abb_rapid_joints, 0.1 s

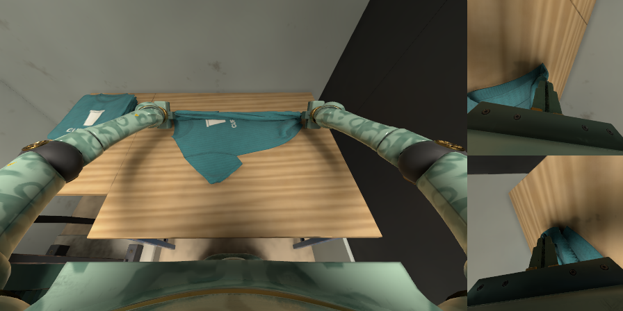R joints 70 35 -82 53 49 -30 -38, 737 -341 62, 77 -1 -64, -64 1 -77, 3. L joints 69 31 -79 53 45 -35 -34, 740 300 58, 76 0 -65, 65 -1 76, 4. Torso joints 319. Base. Head 0 55. Camera 146 0 564, 57 0 -82, 0 -100 0
T_ROB_R: MoveAbsJ [70.4,35.1,-81.5,52.9,49.4,-30.1,-37.9], vmax, fine, tool0;
T_ROB_R: g_MoveTo 3.3;
T_ROB_L: MoveAbsJ [69.2,31.0,-78.9,53.2,45.0,-34.6,-34.0], vmax, fine, tool0;
T_ROB_L: g_MoveTo 3.6;
Set_torso [319.3];
Set_base [0.0,0.0,0.0];
Set_head [0.0,54.9];

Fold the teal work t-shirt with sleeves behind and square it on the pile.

T_ROB_R: MoveAbsJ [70.4,34.8,-81.6,52.1,49.4,-29.9,-38.1], vmax, fine, tool0;
T_ROB_R: g_MoveTo 0.0;
T_ROB_L: MoveAbsJ [69.2,30.7,-78.9,52.5,45.0,-34.4,-34.2], vmax, fine, tool0;
T_ROB_L: g_MoveTo 0.0;
Set_base [2.1,0.0,0.0];
